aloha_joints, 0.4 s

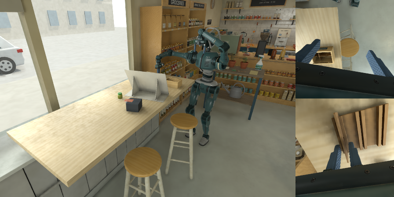R joints 109 74 -111 93 95 -86 92, 443 -445 1063, 1 1 -100, 96 28 1, 19. L joints 131 19 -71 92 -45 115 -90, 285 44 1393, 0 0 -100, 0 100 0, 110. Torso joints 485. Base. Camera 1977 1142 1739, -58 -69 -43, -76 65 -1
[2.289, 0.327, -1.245, 1.601, -0.794, 2.006, -1.568, 1.00, 1.895, 1.291, -1.934, 1.628, 1.662, -1.506, 1.601, 0.18, 0.485, 0.000, 0.000, 0.000]

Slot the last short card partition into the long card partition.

[2.289, 0.327, -1.245, 1.601, -0.794, 2.006, -1.568, 1.00, 1.896, 1.291, -1.933, 1.628, 1.663, -1.507, 1.601, 0.00, 0.485, 0.000, 0.000, 0.000]
